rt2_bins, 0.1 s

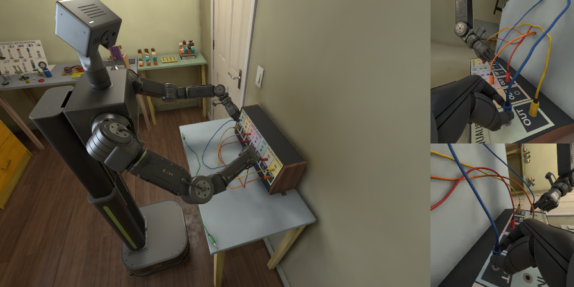R 635 -67 93, 61 9 -79, -11 99 3, 2, tips 16 28 104, 13 47 105, 6 38 53, -9 36 47, -18 35 43. L 649 201 149, 58 -8 -81, 10 99 -2, 1, tips 16 -29 104, 14 -49 105, 6 -38 53, -9 -36 47, -18 -35 43. Base. Camera 238 -688 851, 21 70 -68, 96 -29 1

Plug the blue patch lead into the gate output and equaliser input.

0 131 128 128 128 128 128 255 128 128 128 128 128 128 128 128 128 128 128 128 128 128 128 131 128 128 128 128 128 255 127 128 128 128 128 128 128 128 128 128 128 128 128 128 128 128 128 128
